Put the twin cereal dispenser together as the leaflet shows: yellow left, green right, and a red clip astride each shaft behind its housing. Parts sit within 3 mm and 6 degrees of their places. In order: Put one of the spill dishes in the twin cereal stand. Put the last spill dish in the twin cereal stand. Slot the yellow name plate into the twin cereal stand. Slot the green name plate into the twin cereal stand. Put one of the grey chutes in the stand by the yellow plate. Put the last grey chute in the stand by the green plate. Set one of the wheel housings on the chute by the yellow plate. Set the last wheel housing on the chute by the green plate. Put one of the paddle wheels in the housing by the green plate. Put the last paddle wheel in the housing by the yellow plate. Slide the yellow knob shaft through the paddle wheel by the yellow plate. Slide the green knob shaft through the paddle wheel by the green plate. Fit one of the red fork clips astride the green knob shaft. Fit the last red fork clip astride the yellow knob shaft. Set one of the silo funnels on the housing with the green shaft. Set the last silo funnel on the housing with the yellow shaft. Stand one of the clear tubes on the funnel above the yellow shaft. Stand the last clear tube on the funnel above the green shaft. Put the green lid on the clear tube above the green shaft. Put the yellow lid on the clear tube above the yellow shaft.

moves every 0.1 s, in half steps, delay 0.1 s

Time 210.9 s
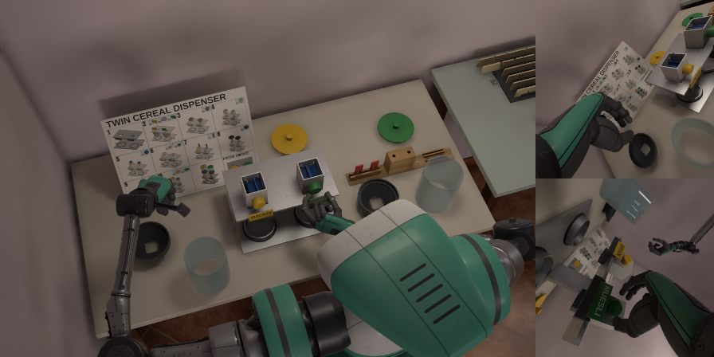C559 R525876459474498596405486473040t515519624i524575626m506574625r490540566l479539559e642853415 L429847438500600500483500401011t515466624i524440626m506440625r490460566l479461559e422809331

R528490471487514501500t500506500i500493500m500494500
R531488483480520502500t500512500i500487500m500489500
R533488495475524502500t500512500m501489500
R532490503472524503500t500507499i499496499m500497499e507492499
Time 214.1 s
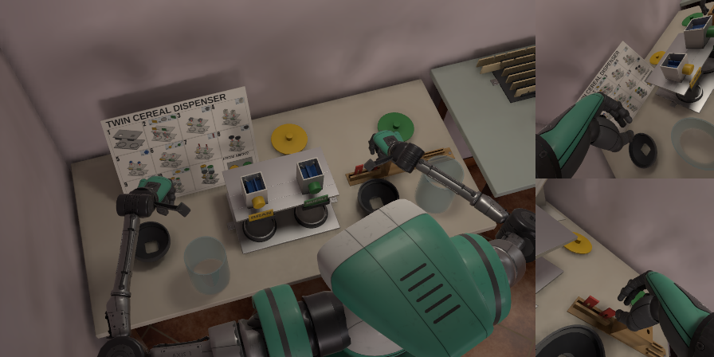C559 R571893504496599515472485595013t515532624i523561625m506561625r490540566l479539560e645847417 L429847438500600500483500401011t515466624i524440626m506440625r490460566l479461559e422809331

hold
hold
hold
R500512500
R500524500
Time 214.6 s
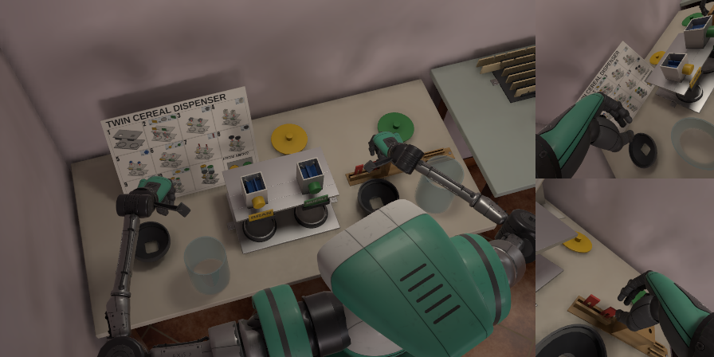C559 R571894504496599515473485595013t515532624i523561625m506561625r490540566l479539560e644848416 L429847438500600500483500401011t515466624i524440626m506440625r490460566l479461559e422809331

R498528499
R500524500
R500520500
R500516500
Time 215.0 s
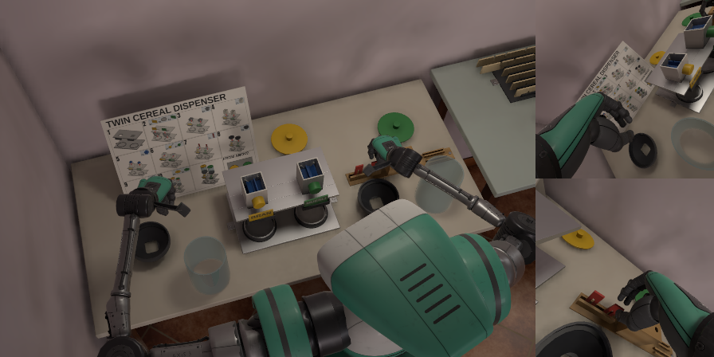C559 R571900504496599515473485595013t515532624i523561625m506561625r490540566l479539560e643850416 L429847438500600500483500401011t515466624i524440626m506440625r490460566l479461559e422809331

hold
hold
hold
Rt500506500i500495500m500495500
hold
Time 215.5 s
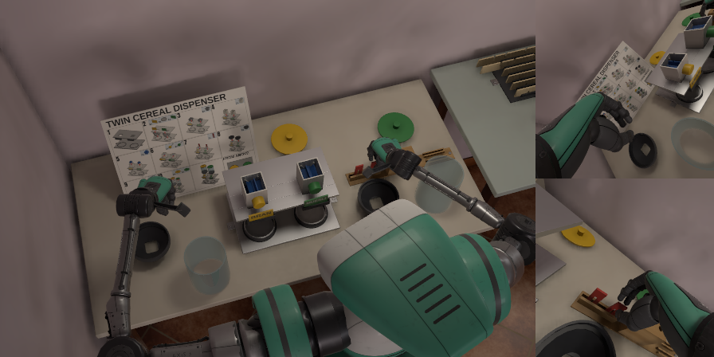C559 R571902504496599515473485595013t515532624i523561625m506561625r490540566l479539560e643850415 L429847438500600500483500401011t515466624i524440626m506440625r490460566l479461559e422809331

Ri500495500m500495500
Rt500505500i500494500m500495500
Rt500504500i500495500m500495500
Rt500501499i500498499m500499499
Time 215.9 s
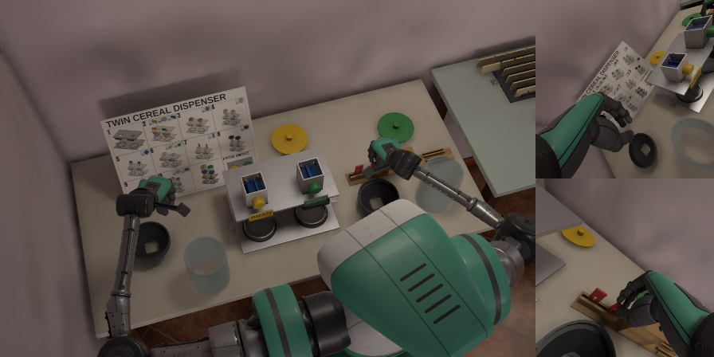C559 R571902504496599515473485595002t515538625i524556626m506555626r490540566l479539560e643850415 L429847438500600500483500401011t515466624i524440626m506440625r490460566l479461559e422809331

Rt501508497i499497498m500497498r500500498l500500499
Rt502516494i499495497m499494496r500500497l500500497
Rt502519493i498492497m499492496l501500497
Rr500500497
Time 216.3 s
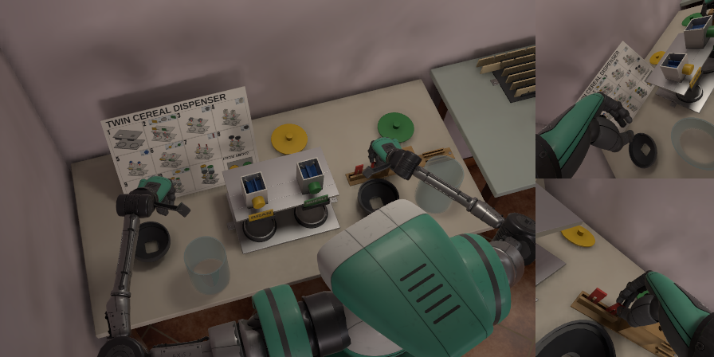C559 R571902504496599515473485595000t515539624i524554625m506554625r490540565l478539558e643850415 L429847438500600500483500401011t515466624i524440626m506440625r490460566l479461559e422809331

Ri498491497m500491496r500500497l501501498
Rl500500498
Rr500500497l500500498
Rl500500498
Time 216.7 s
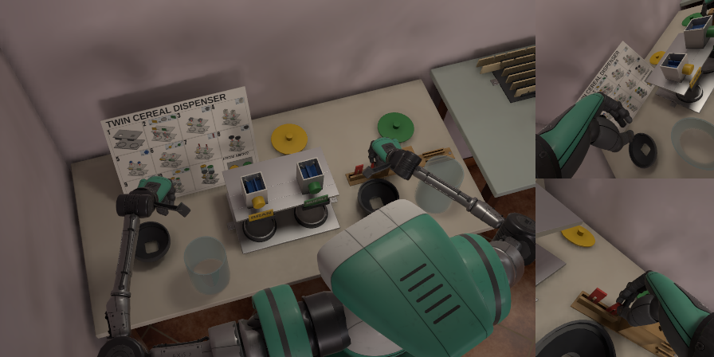C559 R571902504496599515473485595000t515540624i524554625m507554625r491540561l479540555e643850415 L429847438500600500483500401011t515466624i524440626m506440625r490460566l479461559e422809331

Rr500500497l500501498
R500490500
R500472500r499501498l500501498
R500454500e511480509
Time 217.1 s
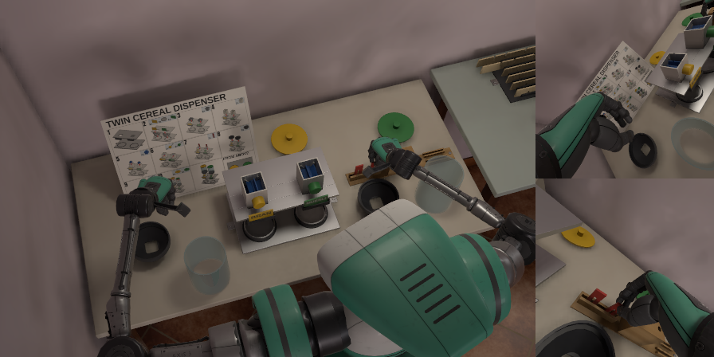C559 R571900504496599515473485595000t515540624i524554625m507554625r491540558l479541553e643850415 L429847438500600500483500401011t515466624i524440626m506440625r490460566l479461559e422809331

R500444500
R496434498r500501499l500501499
R486420496
R472412490
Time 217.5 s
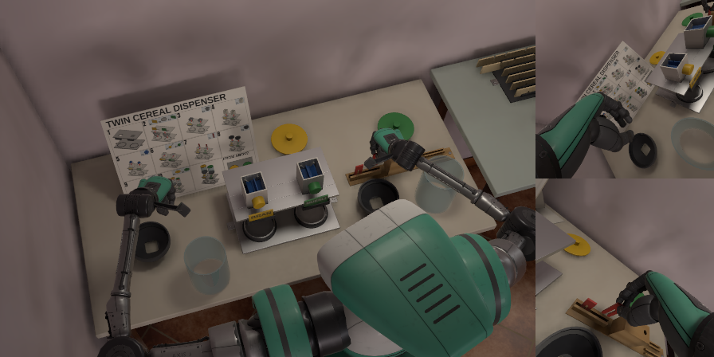C559 R571888504496599515473484595000t515540624i524554625m507554625r490541557l478542551e645846417 L429847438500600500483500401011t515466624i524440626m506440625r490460566l479461559e422809331

R455410483r500502499
R441412479
R435416479
R431420477
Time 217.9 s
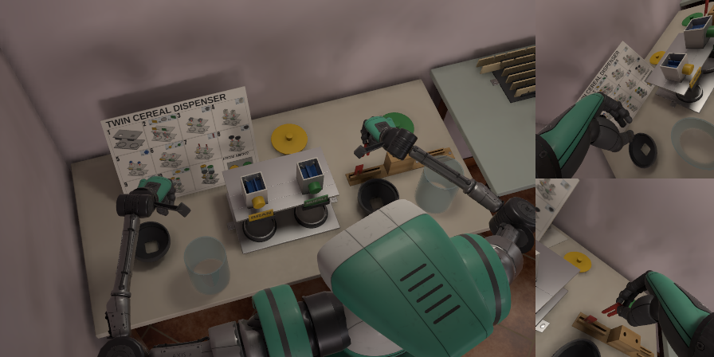C559 R561869500496599515473484595000t515540624i524554625m507554625r490543556l478542551e641844423 L429847438500600500483500401011t515466624i524440626m506440625r490460566l479461559e422809331

R428424476e442488543
R424430474e435484544
R420434474
R415442474
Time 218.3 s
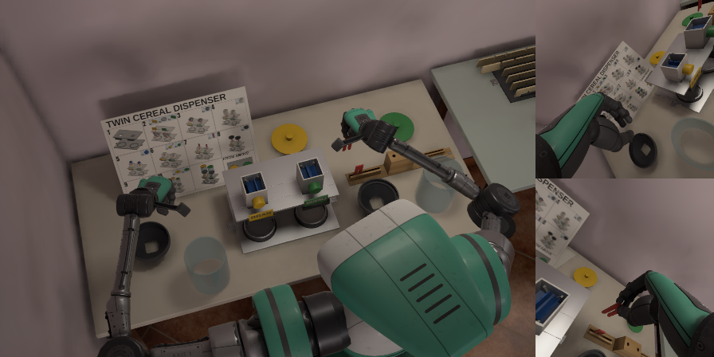C559 R545853495496599515473484595000t515540624i524554625m507554625r490543556l478542551e629842432 L429847438500600500483500401011t515466624i524440626m506440625r490460566l479461559e422809331

R409448474
R410460472
R415478474
R434498481
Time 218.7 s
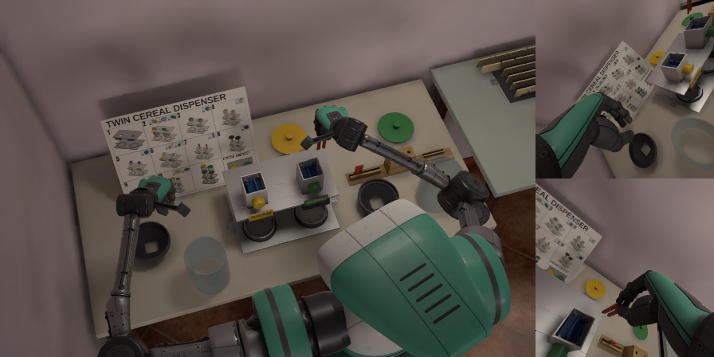C559 R526843489496599515473485595000t515540624i524554625m507554625r490543556l478542551e611839439 L429847438500600500483500401011t515466624i524440626m506440625r490460566l479461559e422809331

R461518490
R483522495
R496512498
R500502500
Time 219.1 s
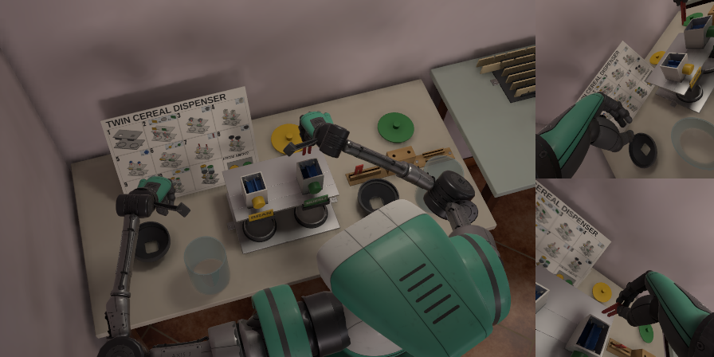C559 R518846487496599515473485595000t515540624i524554625m507554625r490543556l478542551e603839439 L429847438500600500483500401011t515466624i524440626m506440625r490460566l479461559e422809331

R500500500
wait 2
Rt503520491i498490496m498490494
R500502500498500499500t504523489i497489495m498488493
R500504500496500498500t504524489
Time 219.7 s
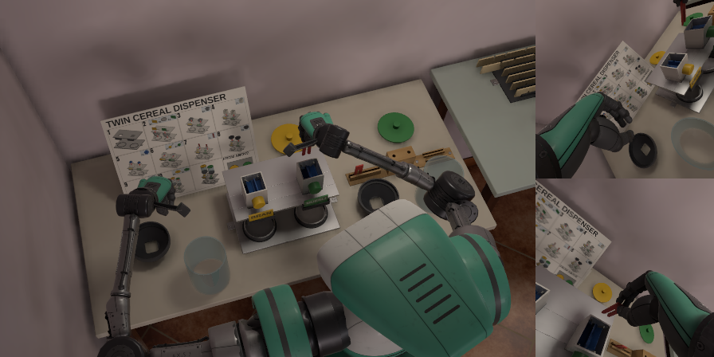C559 R518846487496599515473485595000t515540624i524554625m506554625r490543556l478542551e603840439 L429847438500600500483500401011t515466624i524440626m506440625r490460566l479461559e422809331

R500504500496500498500m500489494
R500504500496500498500i498488495
R497504501494500498500
R497504501
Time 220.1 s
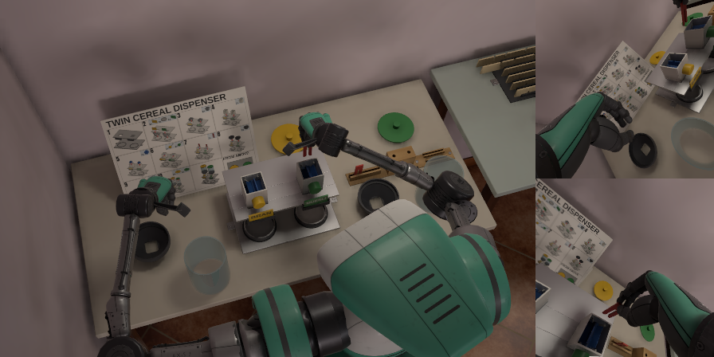C559 R518847487497599512473487595000t515540624i523554625m505553625r490543556l478542551e602840439 L429847438500600500483500401011t515466624i524440626m506440625r490460566l479461559e422809331

R500504500496500500500
R500506500496500500500
R500506500494500498500
R500506500
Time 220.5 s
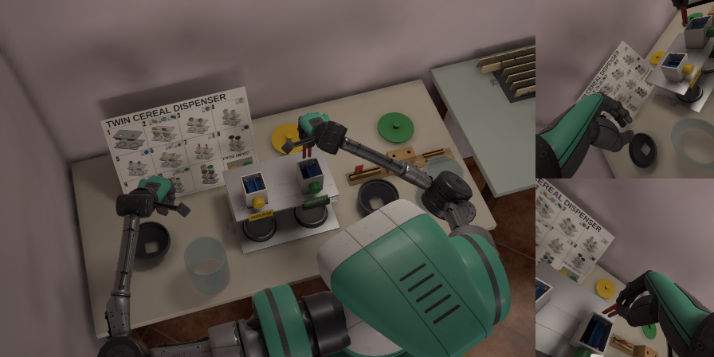C559 R518848487498600509472491596000t515540624i524554625m506553625r490543556l478542551e601839439 L429847438500600500483500401011t515466624i524440626m506440625r490460566l479461559e422809331

R500504500496500498500e501494503
R498506499496500498500
R500508500496500498500
R501512498
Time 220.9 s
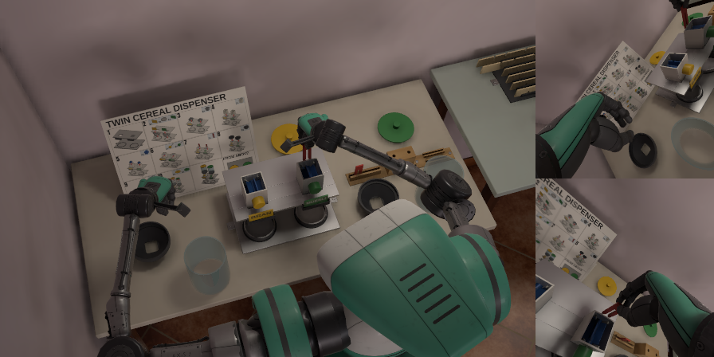C559 R517850487499600506472494596000t515540624i524554625m506553625r490543556l478542551e600839439 L429847438500600500483500401011t515466624i524440626m506440625r490460566l479461559e422809331

R501512498
R501510498
R501510498
R501510498
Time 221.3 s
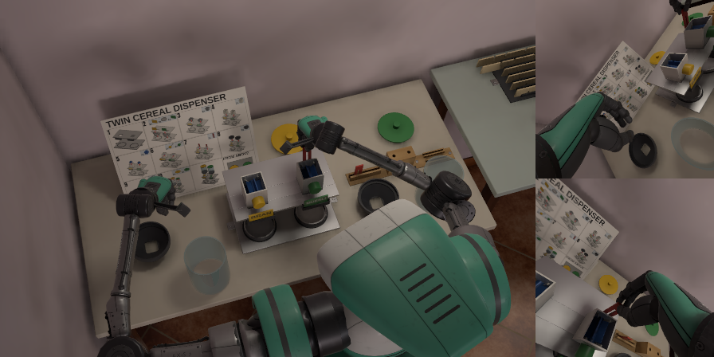C559 R517852486500600505472496596000t515540624i524554625m506553625r490543556l478542551e601840439 L429847438500600500483500401011t515466624i524440626m506440625r490460566l479461559e422809331

R501510498
R501512498
R501512498497500501500
R501510498
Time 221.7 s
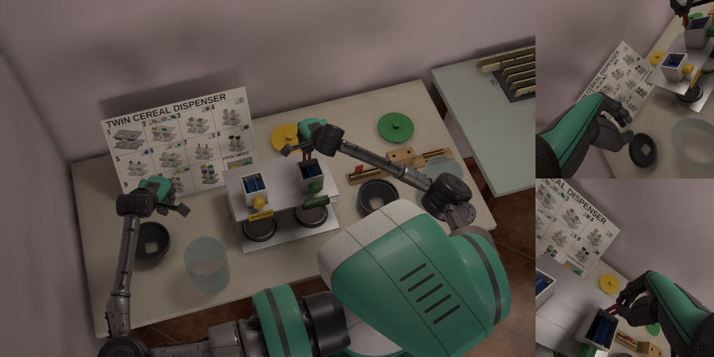C559 R517855486500600505472495596000t515540624i524554625m506553625r490543556l478542551e601841438 L429847438500600500483500401011t515466624i524440626m506440625r490460566l479461559e422809331

R501510498t503523490
R501512498
R501512498
R500510500
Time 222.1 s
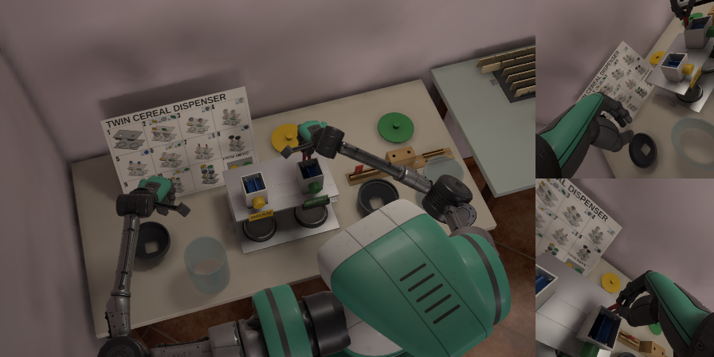C559 R518857486499600504472496596000t515540624i524554625m506553625r490543556l478542551e602842438 L429847438500600500483500401011t515466624i524440626m506440625r490460566l479461559e422809331

R500510500
R501510498503500499500
R501510498
R503514499
